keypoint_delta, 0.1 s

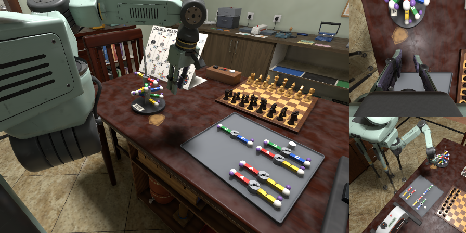R 9 287 621, -17 97 20, 75 -1 66, 29. Base. Camera 461, 0 56 83, 100 -1 0

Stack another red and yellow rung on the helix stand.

R546516451501500497501500497 B500500500
